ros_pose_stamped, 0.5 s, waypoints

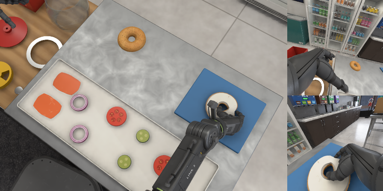R 608 -580 905, 69 18 -70, 17 -98 -9, 31, tips 12 9 104, 13 68 105, 5 37 62, -8 34 55, -18 33 50. L 553 92 1118, 13 -77 -63, -96 -24 10, 81, tips 13 10 103, 18 -89 104, 3 -89 105, -11 -90 102, -24 -88 86. Base. Camera 254 -452 1765, 31 16 -94, 42 -91 -1
right_pose: {position: {x: 0.6078, y: -0.5800, z: 0.9054}, orientation: {x: -0.919, y: -0.061, z: -0.382, w: 0.073}}
right_gripper: {position: 0.0306}
right_thumb: {thumb_x: 0.0125, thumb_y: 0.0089, thumb_z: 0.1039}
right_index: {index_x: 0.0127, index_y: 0.0675, index_z: 0.1052}
right_middle: {middle_x: 0.0053, middle_y: 0.0368, middle_z: 0.0623}
right_ring: {ring_x: -0.0081, ring_y: 0.0341, ring_z: 0.0552}
right_little: {little_x: -0.0181, little_y: 0.0331, little_z: 0.0496}
left_pose: {position: {x: 0.5529, y: 0.0918, z: 1.1177}, orientation: {x: 0.725, y: -0.537, z: 0.310, w: 0.300}}
left_gripper: {position: 0.0806}
left_thumb: {thumb_x: 0.0126, thumb_y: 0.0103, thumb_z: 0.1033}
left_index: {index_x: 0.0178, index_y: -0.0890, index_z: 0.1043}
left_middle: {middle_x: 0.0033, middle_y: -0.0895, middle_z: 0.1053}
left_ring: {ring_x: -0.0106, ring_y: -0.0901, ring_z: 0.1021}
left_little: {little_x: -0.0236, little_y: -0.0879, little_z: 0.0858}
base: {forward: 0.0000, left: 0.0000, turn_left: 0.000}

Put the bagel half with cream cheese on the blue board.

right_pose: {position: {x: 0.5992, y: -0.5797, z: 0.9236}, orientation: {x: -0.919, y: -0.065, z: -0.381, w: 0.075}}
right_gripper: {position: 0.0331}
right_thumb: {thumb_x: 0.0129, thumb_y: 0.0071, thumb_z: 0.1044}
right_index: {index_x: 0.0128, index_y: 0.0735, index_z: 0.1051}
right_middle: {middle_x: 0.0053, middle_y: 0.0358, middle_z: 0.0624}
right_ring: {ring_x: -0.0090, ring_y: 0.0341, ring_z: 0.0559}
right_little: {little_x: -0.0179, little_y: 0.0331, little_z: 0.0497}
left_pose: {position: {x: 0.5531, y: 0.0917, z: 1.1177}, orientation: {x: 0.725, y: -0.537, z: 0.311, w: 0.300}}
base: {forward: 0.0000, left: -0.0001, turn_left: 0.000}
